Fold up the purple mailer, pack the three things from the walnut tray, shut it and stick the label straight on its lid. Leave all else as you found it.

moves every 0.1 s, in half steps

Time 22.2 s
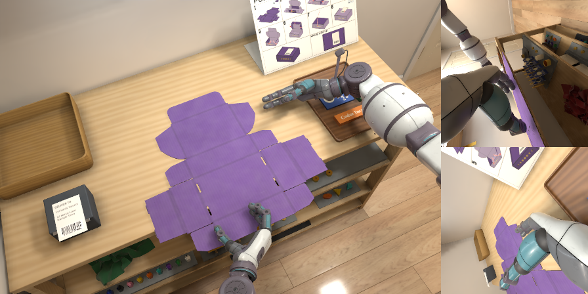C557 R536730438411493455466576555119t521486652i530630654m506630655e631689342 L500744346453537580413496451091t521498653i529387655m506386655e440691199

R500500500 L500528500
R494504498 L499530502i501499499
R468502489e495504496 L499518502i502499499
R439500478e486510492
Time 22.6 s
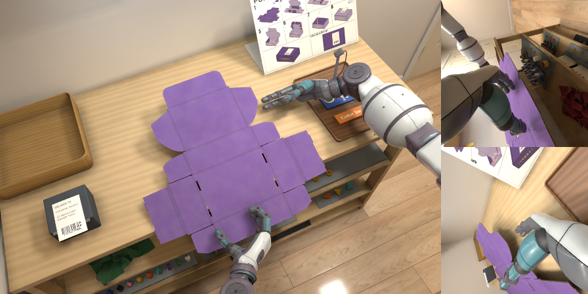C557 R536730437411493455467576555119t521486652i530630654m506630655e631689341 L500749346453537580413497451091t521498653i529387655m506386655e443695198

R423498470e476512489
R424500471
R453488483
R482480494 L500496503
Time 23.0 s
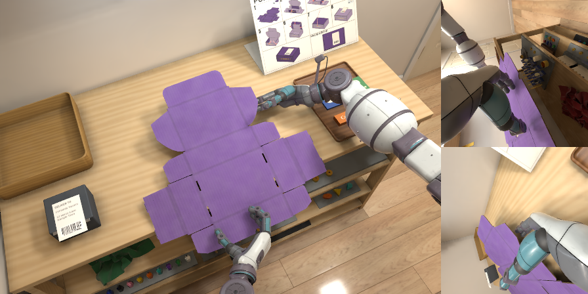C557 R520729432411493455466576555119t521486652i530630654m506630655e626691339 L500749345453537580413497451092t521498653i530385654m506386655e443694198

R502484501 L509468512i501501501
L517440525
L517446550i500501501
L512472574
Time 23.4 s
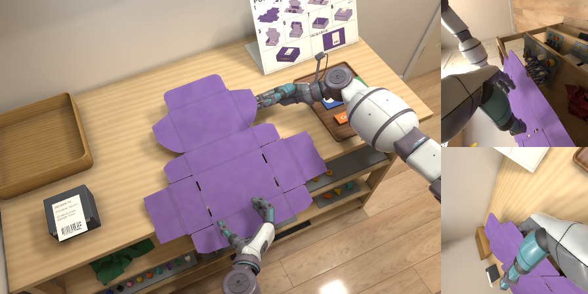C557 R520726432411494455467576555119t521486652i530630653m506630655e627691339 L503740351453537580413497451092t521498653i531386655m506386655e440692205

L512494591i499500500
L510500594
L512504591e518504586
L510506584e519502579
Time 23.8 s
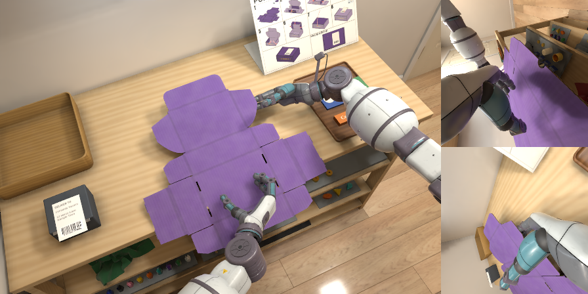C557 R520727432411494455467576555119t521486652i530630653m506630655e627691339 L505739367453537580413497451092t521498653i530386655m506386655e444694222

L507514555e519506549
L503526520e515514514
L501530498
L498532496
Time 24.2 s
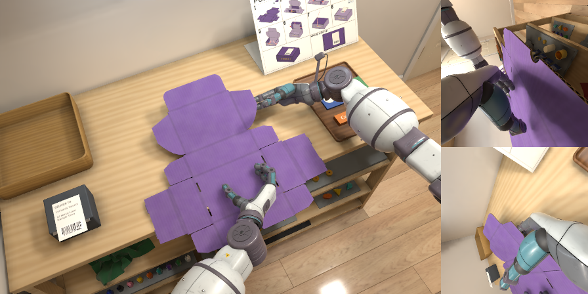C557 R520727432411494455467576555119t521486652i530631653m506630655e627691339 L506743377454537580413497451091t521498653i527387655m506386655e448696228

L500526497
L500520497
Ri501498501 Li504499500
Li505498499
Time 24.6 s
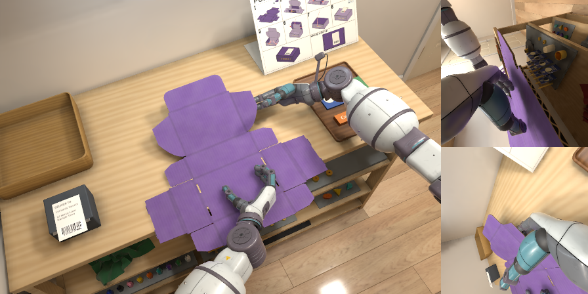C557 R520727432411494455467576555119t521486652i529631653m506630655e627691339 L506744377454537581413499451091t521498653i525388655m506386655e449698227

R500492500t500502501m500499500
R505458496t500503501i500497501 Li506498500
R511422488t500511503i500493502m500497500 Li507498501
R518412469t500520504i500487503m500494500
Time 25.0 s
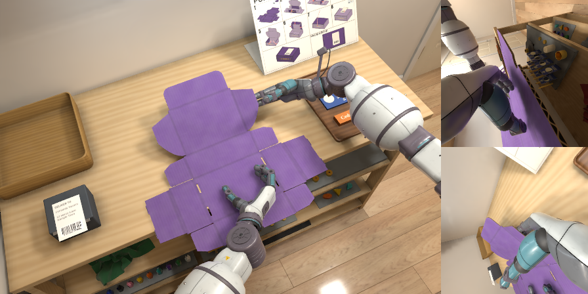C557 R521719431411494456467576555118t522490653i529627654m506629655e633692339 L506744377454537581413499451091t521498653i526387654m506386655e449698226

R523426449t500522504i500486504m500493501 Li508498501
R528440436t500522503i500487503m500492501e588522476 Li508498500
R532444427500498503500i500493501m500495501e591520471 Li509497500
R538462416504498505500t500509501i500494501e591526458 Li509497500
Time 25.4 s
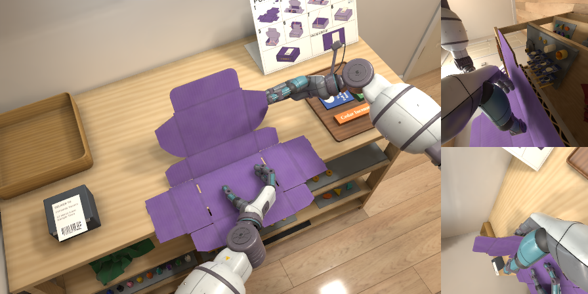C557 R526705418410495456468576556081t522515657i529611658m506622656e651696334 L506744377454536581413499451091t521498653i527387654m506386655e449698226

R541476408510498507500t500503500i500498500 Li510497500
R544492403512498507500t500502500i500499500
R546506402511498508500t500500499i500501500m500498500 Li510497500
R543522405513498510500t500501500i500500501m500497500
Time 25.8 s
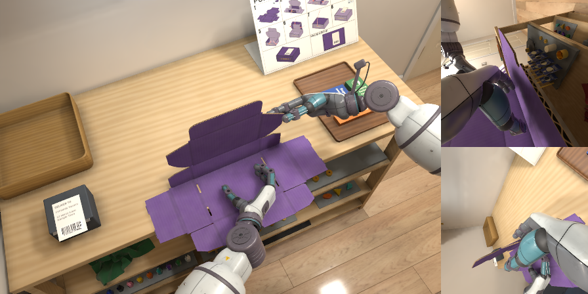C557 R535702398410495456466570563076t522519657i529609658m506622656e670703321 L506744377454536581413500451091t521498653i529387654m506386655e449699226

R541536408516498509500t500499500i500501500m500498500
R537546420516498509500t500505499i500494499m500492499
R531554431511498508500t500504499m500493499
R525554446510498507500t500505499i500495499m499493499
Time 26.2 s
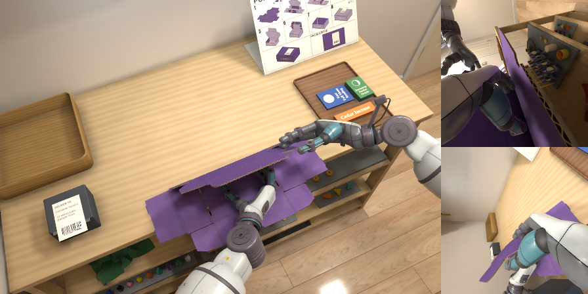C557 R542709382411496455462561569070t522521657i529606658m507618655e682710305 L506744377454536581413500451091t521498653i530387654m506386655e450699226

R517550460509498504500t501508498i500494499m499493500
R510530480t501509498i500493499m499492500 Li509497501
R502514494t501509497i500492499m500493500
Rt499485498i501502498m500488500
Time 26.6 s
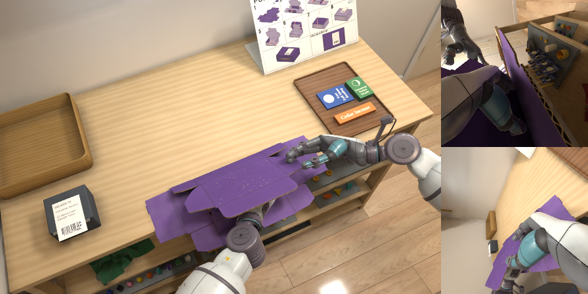C557 R545716374411496454460556572051t523532654i529597657m506609655e684713299 L506743377454536581413500451091t521498653i530387655m506386655e450699226

Rt498479499i501508498m500493500
Rt499477500i501512499m499498500
R499500504t499496499i500500499m499493499 Li509496499
R488484526496500499500t500500499i500499499m499496499
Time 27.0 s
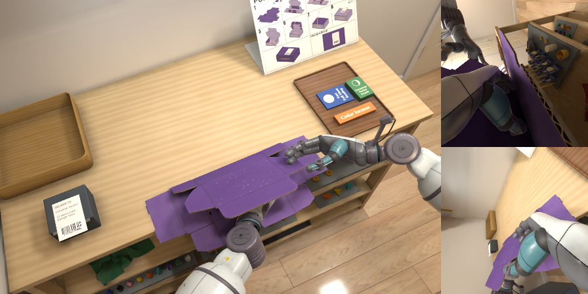C557 R545716374411496454460557572073t521511654i530606655m506603655e684713299 L506743377454536581413500451091t521498653i530387655m506386655e450699226

R474460558490500497500t500501500i500501500m499497500e475476561
R460444590485500494500t500499500i500501500m500503500e450464590
R451448613484500491500m500504500e430460600
R445464621484500491500m500504500
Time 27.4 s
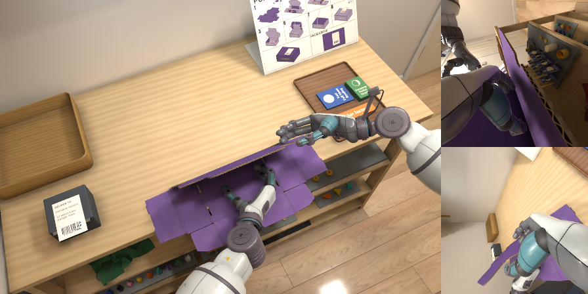C557 R538707390411494454461564566070t521513653i530604655m506602654e674707314 L506743377454536581413500450091t521498653i530387655m506386655e450699226

R444482623486500492500m500503500
R451498610486500492500 Li509496499
R460508590488500493500m500500501
R498512566500494493500m500499500
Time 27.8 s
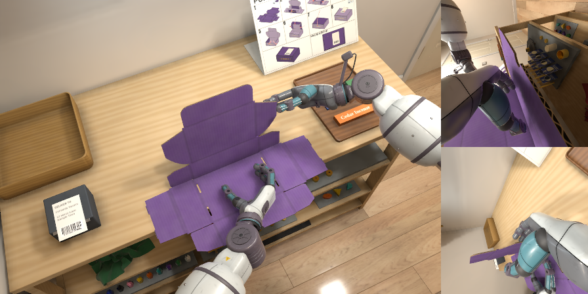C557 R529705413412493454463572559071t521513653i530603654m506605654e654700330 L505744377454536581413500450092t521498653i530386654m506386655e450699226

R544510548518486496500
R576506542531478498500 L502518494492502507500i509496500
R583508536534474501500t500501500i500499500
R565510513539468501500 L504520495i508497501
